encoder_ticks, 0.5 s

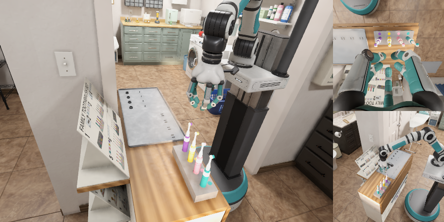R joints -37 34 79 0 67 7, 551 377 319, 0 0 -100, 86 51 0, 30, tips 0 -23 146, 22 -7 147, 14 19 146, -14 19 147, -22 -7 146. Torso joints 814. Base. Camera 902 851 632, -35 -77 -53, -93 37 9
1623,2431,2948,2050,2810,2123,30,0,-23,146,22,-7,147,14,19,146,-14,19,147,-22,-7,146,814,0,0,2048

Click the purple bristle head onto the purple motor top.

1620,2437,2940,2050,2814,2121,31,0,-23,146,23,-8,147,15,19,146,-13,19,147,-22,-7,146,814,0,0,2048
